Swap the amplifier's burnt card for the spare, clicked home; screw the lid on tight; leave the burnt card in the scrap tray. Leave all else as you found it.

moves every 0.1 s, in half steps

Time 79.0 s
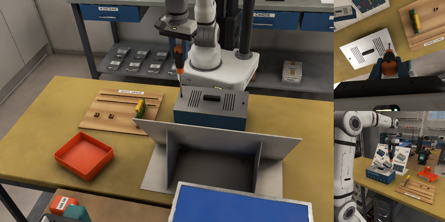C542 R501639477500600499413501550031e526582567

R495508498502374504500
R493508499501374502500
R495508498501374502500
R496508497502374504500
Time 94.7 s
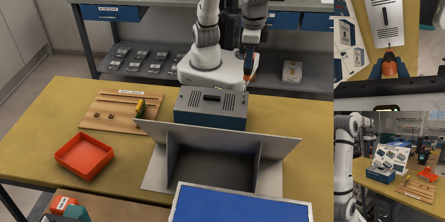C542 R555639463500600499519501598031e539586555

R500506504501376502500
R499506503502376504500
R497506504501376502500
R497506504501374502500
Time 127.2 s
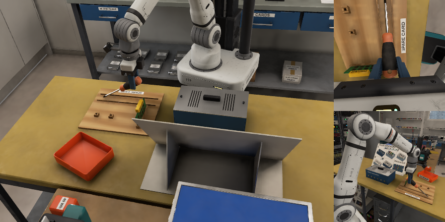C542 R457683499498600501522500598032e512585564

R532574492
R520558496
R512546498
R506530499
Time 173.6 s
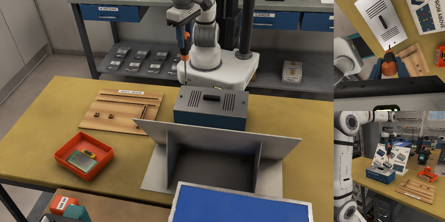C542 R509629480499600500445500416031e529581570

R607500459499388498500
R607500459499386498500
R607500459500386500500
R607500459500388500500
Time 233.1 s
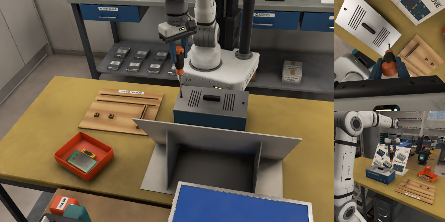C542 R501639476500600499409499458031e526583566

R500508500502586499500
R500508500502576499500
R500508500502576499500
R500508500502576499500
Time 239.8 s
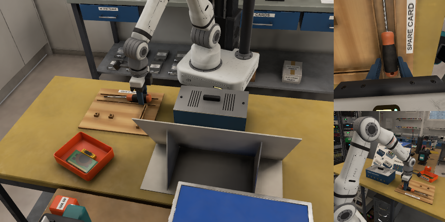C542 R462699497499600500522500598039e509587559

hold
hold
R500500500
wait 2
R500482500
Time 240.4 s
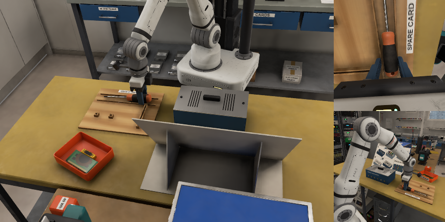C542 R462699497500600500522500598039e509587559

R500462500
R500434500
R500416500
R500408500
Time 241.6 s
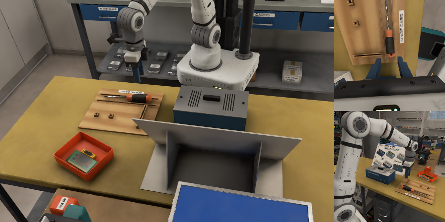C542 R462671497500600500522500598039e516583568

hold
hold
hold
hold
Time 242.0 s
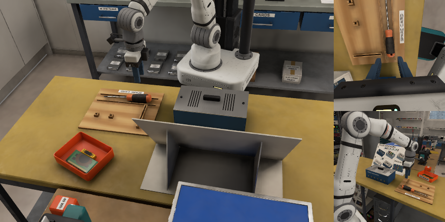C542 R462671497500600500522500598039e516583568

done
